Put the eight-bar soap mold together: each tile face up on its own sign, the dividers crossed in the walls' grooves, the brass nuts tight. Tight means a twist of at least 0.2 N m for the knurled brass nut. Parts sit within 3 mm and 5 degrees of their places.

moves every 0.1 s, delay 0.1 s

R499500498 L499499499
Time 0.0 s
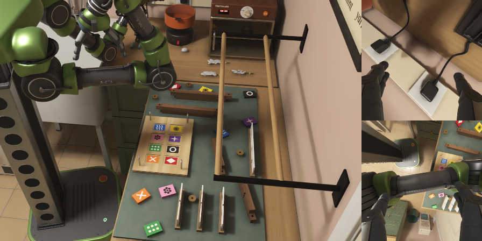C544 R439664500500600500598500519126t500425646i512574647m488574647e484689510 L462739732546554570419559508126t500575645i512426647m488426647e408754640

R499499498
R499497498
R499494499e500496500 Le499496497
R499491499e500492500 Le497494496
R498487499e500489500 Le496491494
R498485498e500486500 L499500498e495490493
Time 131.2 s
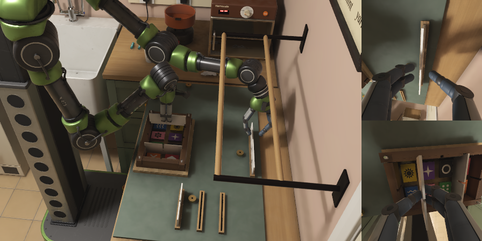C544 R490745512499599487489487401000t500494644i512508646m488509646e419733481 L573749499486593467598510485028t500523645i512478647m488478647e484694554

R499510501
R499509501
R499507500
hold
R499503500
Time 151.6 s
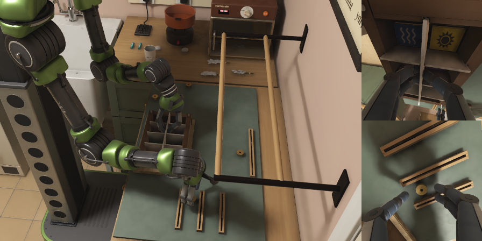C544 R513759435498600496458496409051t500465645i512533647m488533647e433728460 L489753504483593468598513485000t500508645i512493647m488493646e423734577

hold
L499500501
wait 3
Rt500504500i500496500m500496500
Rt500505500i500495500m500495500
Rt500505500i500495500m500495500
Rt500505500i500495500m500495500
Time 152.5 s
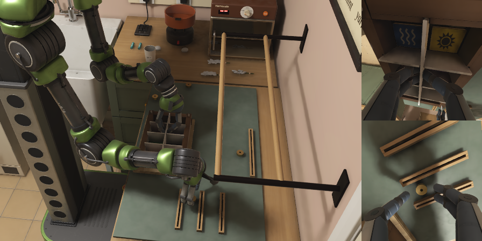C544 R513759435498600496458496409044t500469645i512530647m488530647e433728460 L489754504483593468598513485000t500508645i512493647m488493646e422734578

Rt500505500i500495500m500495500
Rt500505500i500495500m500495500
Rt500505500i500495500m500495500
Rt500505500i500495500m500495500
Rt500505500i500495500m500495500
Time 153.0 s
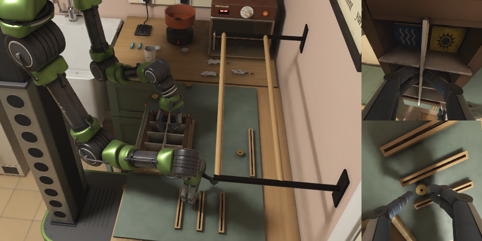C544 R513759435498600496458496409029t500476645i512523647m488523647e433728460 L489754504483593468598513485000t500508645i512493647m488493646e422734578

Rt500505500i500495500m500495500
Rt500505500i500495500m500495500
Rt500505500i500495500m500495500
Rt500505500i500495500m500495500
Rt500505500i500495500m500495500
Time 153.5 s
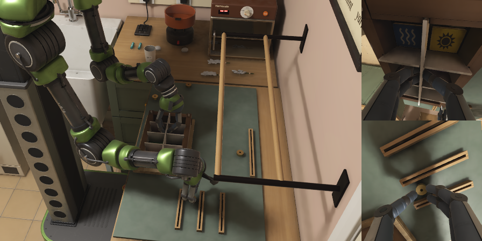C544 R513759435498600496458496409015t500484645i512515647m488516647e433728460 L489754504483593468598513485000t500508645i512493647m488493646e422734578

Rt500505500i500495500m500495500
Rt500505500i500495500m500494500
Rt500505500i500495500m500494500
Rt500505500i500495500m500494500
R499500501t500501500i500499500m500498500
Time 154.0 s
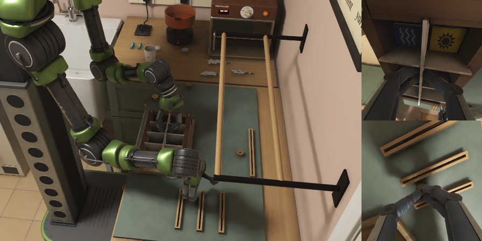C544 R513759435498600496458496409000t500492645i512508647m488508647e433728460 L489754504483593468598513485000t500508645i512493647m488493646e422734578

R499503501t500505498i500496498m500496498
R499506501t500510495i500492496m500492496
R499509500t500514493i500488495m500489495
R499510500t500510495i500492497m500492496
R499510500t500502499i500498499m500497499
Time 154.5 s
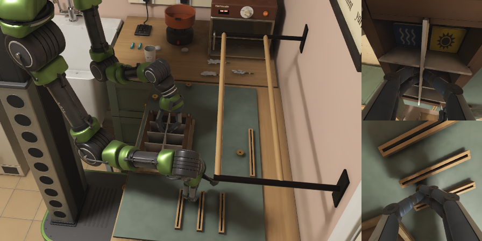C544 R513762435498600496458496409000t500497643i512503645m488503645e433728460 L489754504483593468598513485000t500508645i512493647m488493646e422734578

R499511501t500501500i500499500m500498500
R499512501t500506497i500495498m500494498
R499513500t500510495i500491496m500491496
hold
hold
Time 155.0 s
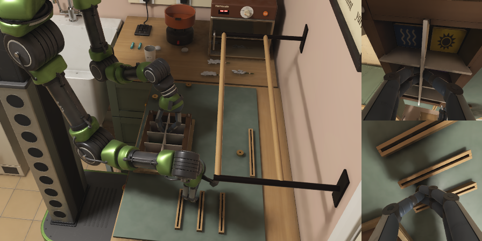C544 R513762435499600496458495409000t500497643i512503645m488503644e433728460 L489754505483593468598513485000t500508645i512494647m488493646e423734577

Rt500509496i500493497m500492497
Rt500510496i500492497
Rm500491497
hold
Rt500506497i500495498m500495498
R499512501t500491501i500509501m500509501
R499511501t500474503i500523502m500523502
Rt500468504i500529503m500529503
R498507500t500465505i500531504m500531504
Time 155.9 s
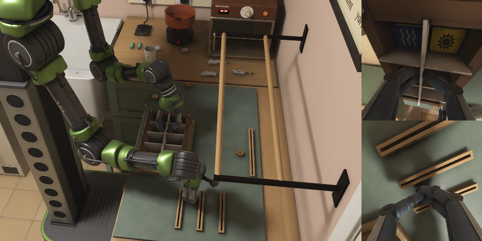C544 R513762435499600496458495409009t500489641i512516645m488514644e433728460 L489754505483593468598513485000t500508645i512494647m488493646e423734577

R498505501t500466504i500523502m500527503
R499494501t500485500i500508500m500509500
R498491502t500494500i500500499m500501500 L499499501
R498489502t500505500i500497500m500497500
R499488502t500507500i500498500m500497500
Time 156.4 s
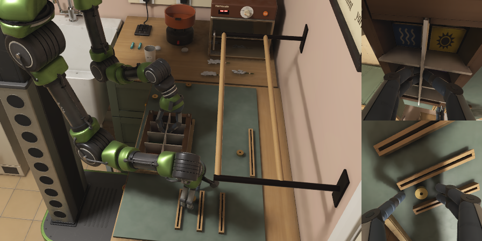C544 R513762435498600496458496409059t500459645i512535646m488535647e432728460 L490754504483593468598513485000t500508645i512494647m488493646e423734577

R500488501t500506500
R500489501
R499490501
R499491501 Lm500523486
R499491501
